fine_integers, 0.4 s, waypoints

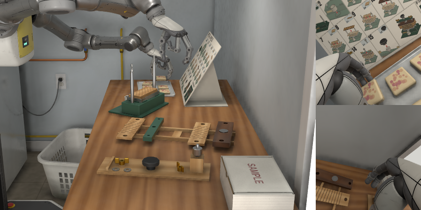R 703 -296 302, 0 0 -100, 86 -51 0, 66, tips 12 10 134, 26 92 136, 7 92 135, -11 44 71. L 663 431 50, 0 0 -100, -100 -6 0, 46, tips 13 -19 134, 26 -81 135, 7 -81 135, -10 -43 64. Base. Camera 644 -1862 639, 0 95 -31, 100 0 0
70300,-29591,30160,27272,15571,-12,6608,1189,972,13395,2561,9176,13572,693,9224,13511,-1083,4362,7136,66283,43103,4964,22911,-21485,31,4558,1347,-1938,13385,2585,-8110,13522,726,-8121,13549,-1026,-4337,6360,0,0,0

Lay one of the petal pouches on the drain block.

70289,-29659,30140,27273,15571,-6,6651,1178,1003,13394,2557,9177,13569,689,9326,13517,-1082,4385,7095,62270,35109,9964,21340,-23085,42,3085,1430,-3042,13254,2493,-7534,13427,703,-7548,13416,-1130,-4513,6039,-3,-21,1
